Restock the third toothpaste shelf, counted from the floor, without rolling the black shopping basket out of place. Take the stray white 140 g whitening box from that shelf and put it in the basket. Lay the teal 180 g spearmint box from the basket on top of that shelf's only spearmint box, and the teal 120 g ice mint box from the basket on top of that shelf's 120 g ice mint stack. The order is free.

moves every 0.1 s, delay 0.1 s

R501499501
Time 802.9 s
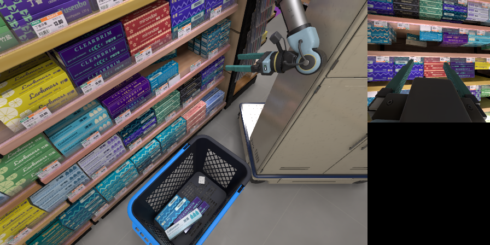C553 R540625412426541554438492422080e566549450

R501500501500500499500
R501504504500501496500
R501510508501501491500e500495505
R503516512501502485500e502490507
R506521515501503480500e502488510
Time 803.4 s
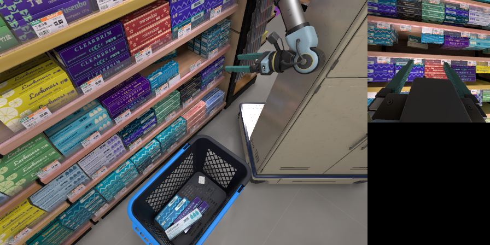C553 R540627414430546555437497422080e566549452

R510525518499503475500e502486515
R514527517495504472500e502483518
R518528514491505469500e504480520
R521525507487505469500e505480521
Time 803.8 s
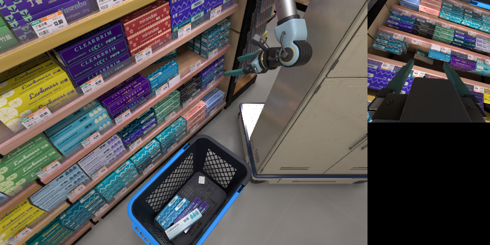C553 R543638421452567557437518425080e567543457

R521520498482505471500e506480522
R517513490478506475500e507480523
R510506481474507480500e508480523
R501499475472507486500e508481522
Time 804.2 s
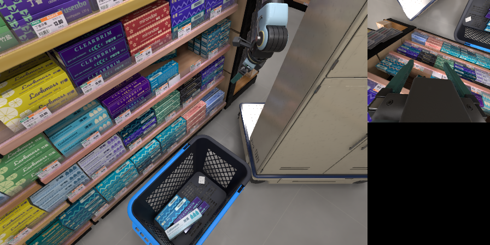C553 R551647421490591540441527424080e569534466

R492493472472507492500e509482520
R484487473474507496500e509484518
R479484476477507500500e508486515
R477484481481506502500e507488513
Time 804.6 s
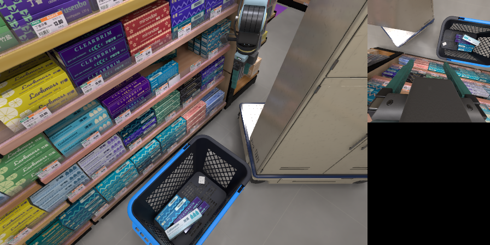C553 R549645410507600503436506423080e573527474

R479486487485505503500e506491510
R485489492490503503500e504494507
R492493496495502502500e502497504
Re501499502
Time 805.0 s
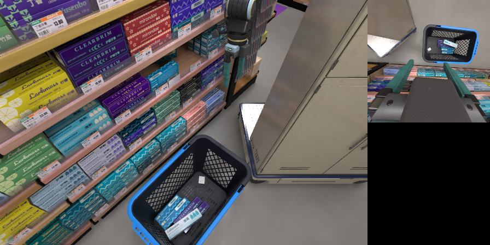C553 R540639403503598480431488428080e575523478

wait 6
R501499501
hold
hold
hold
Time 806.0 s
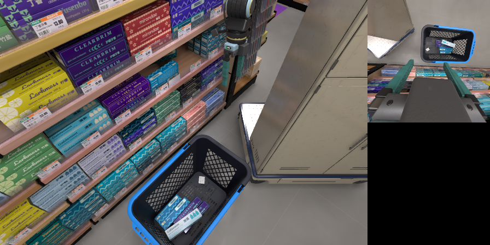C553 R540639403503598478431486429080e575523478

hold
R501501500
R501505500e500506500
R500509500e501510500
R500511500e501513500
R500513500e500515500
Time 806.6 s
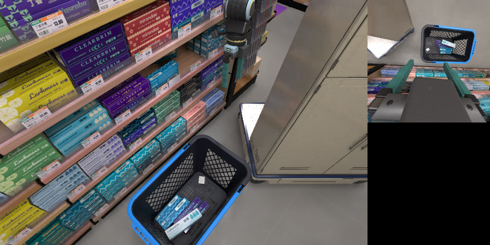C553 R540641403503598478431486429080e575525478

R501517501e500518500
R501521501e500521500
R500524500e499523500
R500526500e498524499
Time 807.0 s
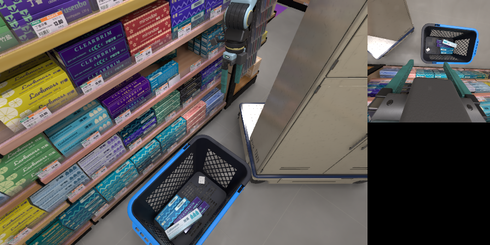C553 R540649403503598478431486429080e575532478

R500523500e499522499
R501520500e500520500
R501519500e500520500
R501519501e500520500
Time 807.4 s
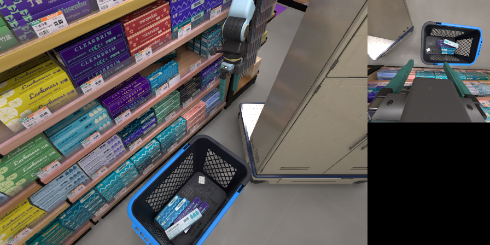C553 R540659403503598478431486429080e574542478

R500518501e501519501
R500519501e500520500
R500519500e500520500
R501520500e500520500
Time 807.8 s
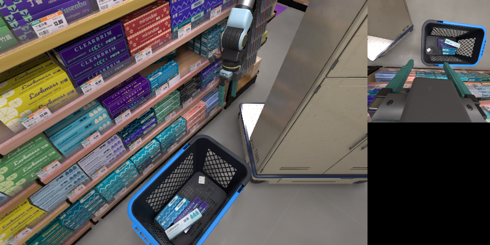C553 R540668403503598478431486429080e575551478

R501519500e500520500
R500519500e500520500
R500518500e500520500
R501519501e501520500
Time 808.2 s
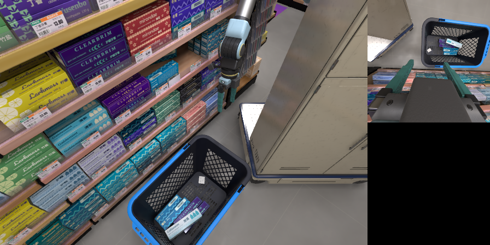C553 R540676403503598478431486429080e574560478

R501520501e500521500
R500520500e500521500
R500520500e500521500
R500520500e500521500
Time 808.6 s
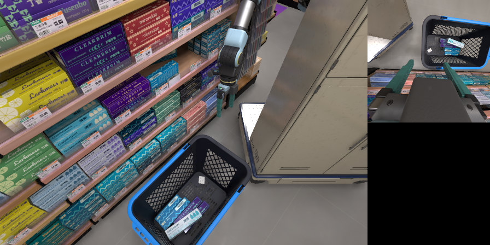C553 R540685403503598478431486429080e575568478

R500519500e500520500
R500518500e500519500
R501519500e500519500
R501519500e500520500
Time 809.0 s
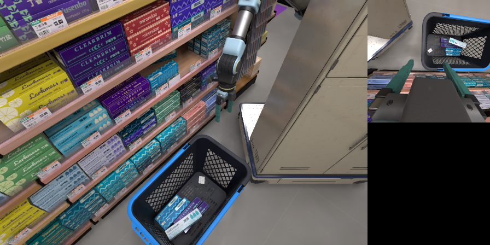C553 R540694403503598478431486429080e575577478

R501519501e501520501
R500520501e500521501
R500520500e500521500
R500520500e500521500
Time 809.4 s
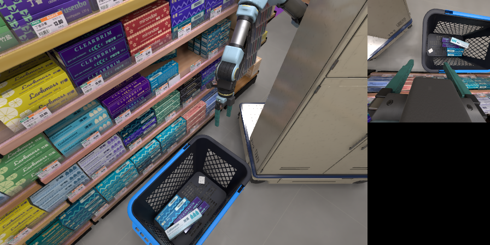C553 R540703403503598478431486429080e575586478

R500520500e500521500
R500519500e500520500
R501519500e500520500
R501520500e500520500
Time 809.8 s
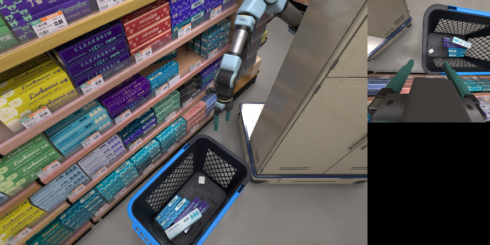C553 R540712403503598478431486429080e574595478

R500519501e500520500
R500518501e501519500
R500520500e500521500
R501520500e500521500
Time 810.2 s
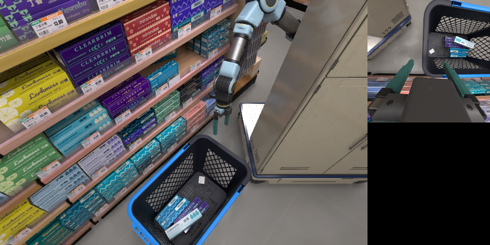C553 R540720403503598478431486429080e575603478

R500520500e500521500
R500520500e500520500
R500520500e500520500
R501518500e501519500
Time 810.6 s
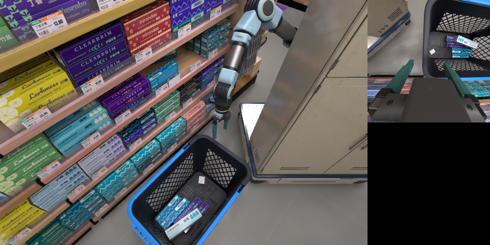C553 R540729403503598478431486429080e575613478

R500516500e502519501
R500513500e502517502
R500509501e501512501
R500506500e500507500
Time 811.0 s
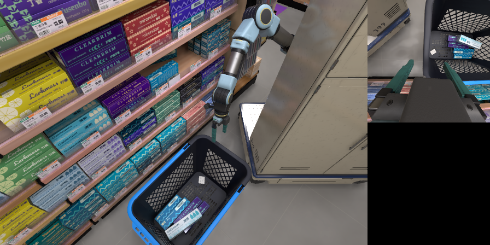C553 R540737403503598478431486429080e575621478

Re500504500
R501502500
hold
hold
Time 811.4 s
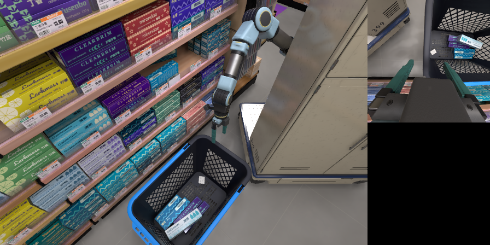C553 R540738403503598478431486429080e575623478

R499502501500500500484
R496514503501498499500
R493528505502497498476
R494532505
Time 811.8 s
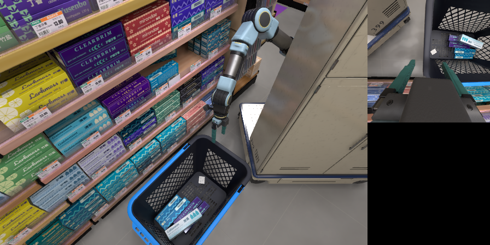C553 R539741403504598479431487428068e574624478

R496529503501499499486
R498524501
R500520500
R500512500
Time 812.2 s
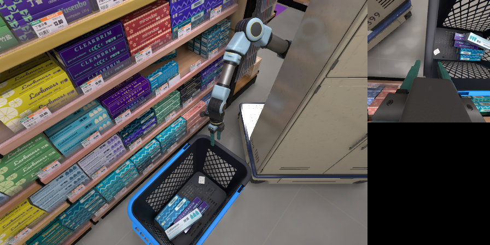C553 R537754405506598481433490427045e568634476

hold
R500499500
hold
hold
hold
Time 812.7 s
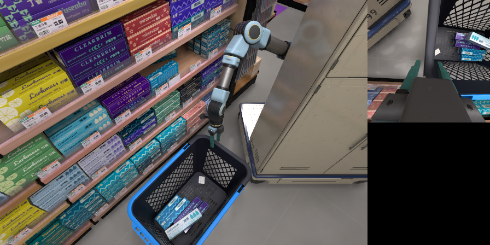C553 R537757405506598481433490427045e567635475

R500499500500500500495
hold
R500499500500500500495
hold
R501500500499500500495
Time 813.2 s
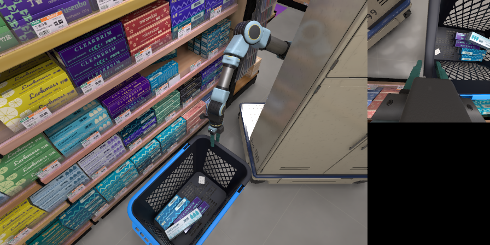C553 R537757405506598481433490427036e567635475

hold
R500499501500500500495
hold
R500499500500500500495
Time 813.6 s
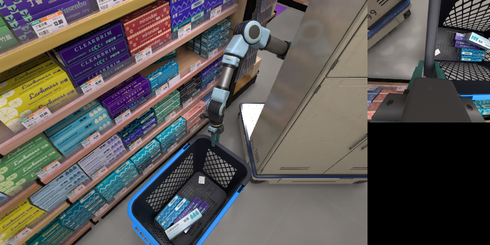C553 R537757405506598480433489427026e567635475

hold
R500500500500500500495
hold
hold
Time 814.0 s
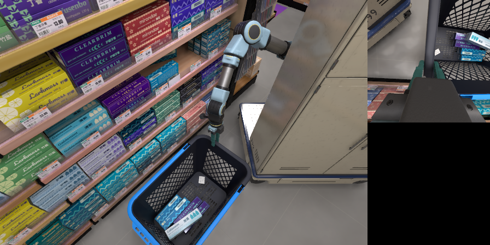C553 R537757405506598480433490427026e567635475

hold
R502500501
R504500502
R505500502500501500500
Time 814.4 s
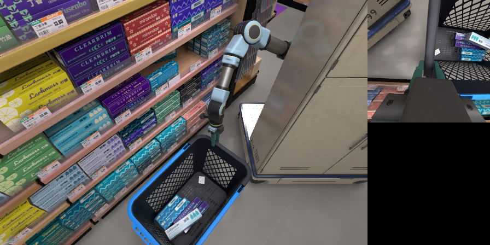C553 R537757405506598480433490427025e567635475

R506500502
R507500502500502500500
R507500502500502500500
R506500502500502500500
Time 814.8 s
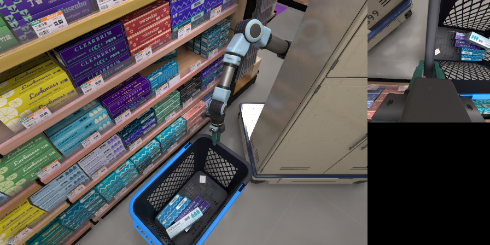C553 R539757406506598481432489427026e568634476

R506499502500502500500
R507499502
R506499502500503499500
R506499502
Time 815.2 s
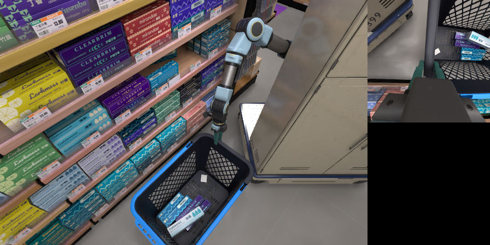C553 R541757407505598481431489428026e569632476

R506500502500502500500
R506500502500502500500
R506500502500503500500
R506500502
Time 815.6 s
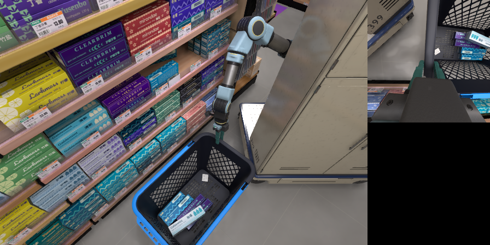C553 R544757408505598481430489429026e570630476

R505500502500503500500
R505500502
R505500502500503500500
R506500502500504499500
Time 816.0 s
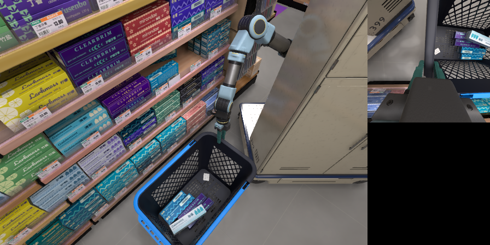C553 R546757409504598481429489430026e571629476

R505500502
R506500503500503500500
R506500503500503500500
R504500502
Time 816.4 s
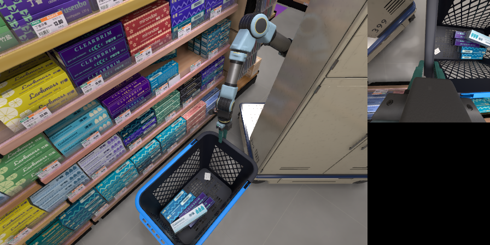C553 R548757410504598480428489432026e572627476

hold
hold
hold
R500500500500503499490
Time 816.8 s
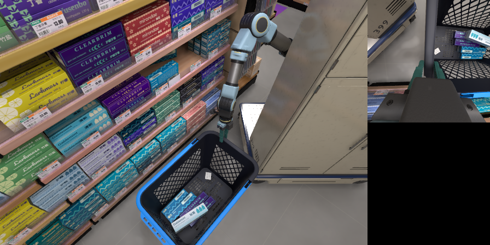C553 R549757411504598480427489432026e573626476

R499500501
R498500502500504500500
R498500503500505500500
R497500503
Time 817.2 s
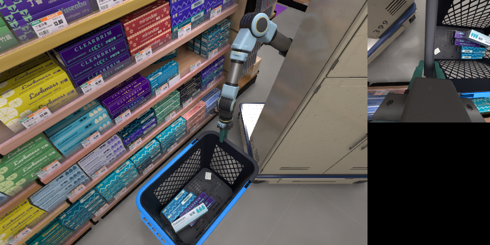C553 R549757411504598480427489432026e573626476

R497500504500506500500
R496500504
R497500505501507500500
R497500504
